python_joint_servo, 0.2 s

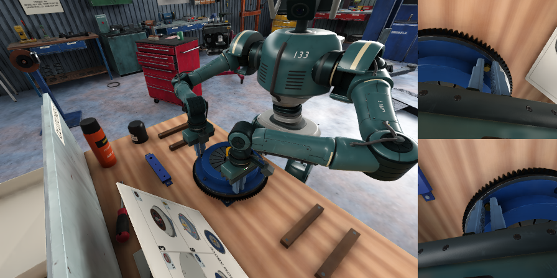R joints 65 33 -73 104 -109 98 163, 433 -116 90, -1 0 -100, -99 12 1, 11. L joints 76 30 -86 98 -103 88 152, 456 101 87, 1 1 -100, 100 -9 1, 13. Torso joints 484. Base. Camera 777 347 593, -52 -61 -60, -74 68 -5
right.servo_j([1.134, 0.576, -1.270, 1.814, -1.908, 1.706, 2.848])
right.gripper.move(0.011)
left.servo_j([1.323, 0.529, -1.502, 1.706, -1.802, 1.544, 2.653])
left.gripper.move(0.013)
torso.move(0.484)
base.move(0.000, 0.000, 0.000)

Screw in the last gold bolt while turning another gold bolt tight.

right.servo_j([1.170, 0.584, -1.308, 1.806, -1.875, 1.677, 2.623])
right.gripper.move(0.025)
left.servo_j([1.338, 0.531, -1.516, 1.701, -1.790, 1.532, 2.388])
left.gripper.move(0.000)
torso.move(0.483)
